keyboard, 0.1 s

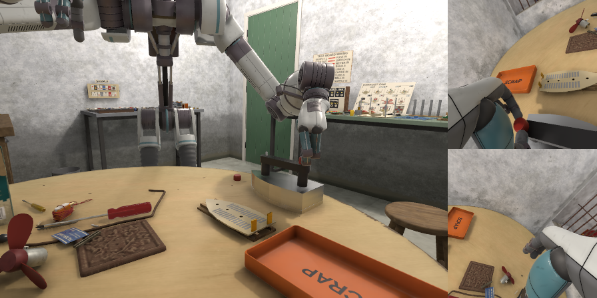R -310 -132 562, 0 100 0, 25 0 -97, 119, tips 21 -14 152, 30 130 154, 6 130 155. L 211 177 651, 0 100 1, 20 -1 98, 10, tips 24 -36 133, 26 -78 135, 9 -54 81. Base. Camera 291, 0 21 98, 100 0 0

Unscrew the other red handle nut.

L> a1 w1 q11 x10
